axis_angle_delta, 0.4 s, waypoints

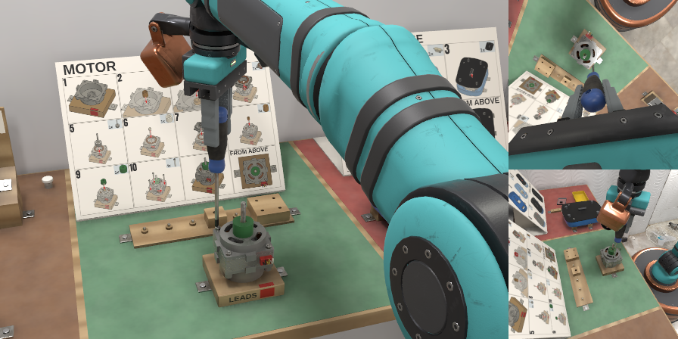R 533 -61 276, 0 0 -100, -65 76 0, 33. Camera -180 280 655, 76 -43 -49, -48 -88 2

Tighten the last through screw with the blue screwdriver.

position: 2.0 -1.1 0.0; rotation: 0.00 0.00 1.00 58.1; gripper: 0.1
